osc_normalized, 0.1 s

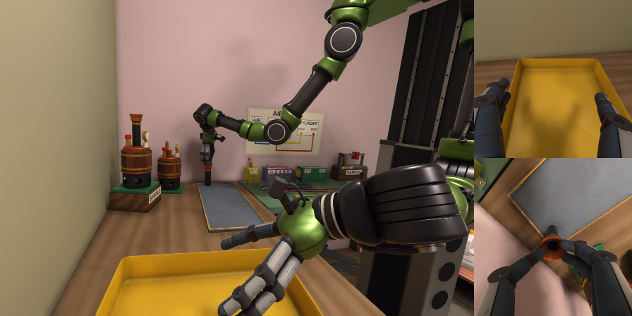R 485 -574 138, 1 0 -100, 53 85 0, 24, tips 0 -21 145, 12 19 145, -12 20 145. L 562 271 150, 81 -12 -57, -16 -99 -2, 126, tips 0 75 145, 12 -74 147, -12 -74 147. Base. Camera 640 551 361, -25 -95 -18, -97 25 6

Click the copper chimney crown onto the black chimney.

[0.000, -0.001, -0.016, 0.000, 0.000, 0.000, 0.57, 0.000, 0.000, 0.000, 0.000, 0.000, 0.000, 0.000, 0.000, 0.000, -0.002, 0.000, 0.001, 0.000, 0.000, 0.000, -1.00, 0.000, 0.000, 0.000, 0.000, 0.000, 0.000, 0.000, 0.000, 0.000, 0.000, 0.000, 0.000]
